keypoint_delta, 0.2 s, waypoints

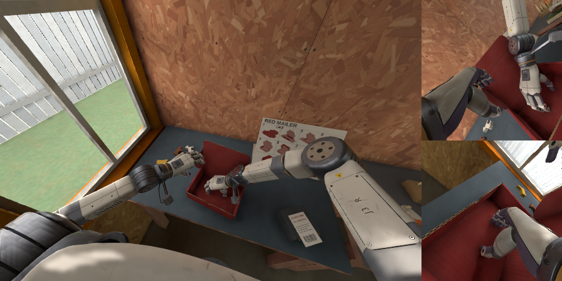R 30 732 320, 0 100 0, -98 0 21, 64, tips 19 7 124, 21 86 125, 4 86 124, -12 87 122, -27 89 109. L -68 537 352, 32 85 42, -74 51 -45, 65, tips 14 -7 125, 21 -86 125, 4 -86 125, -13 -87 121, -27 -89 109. Camera 748, 0 72 70, 100 0 0

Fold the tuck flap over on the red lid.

R503513499497499504506499501t496502500i500499500m500500501r500500500l500500500 L520486487525486527488468537t500500500i500500500m500500500r500500500l500500500
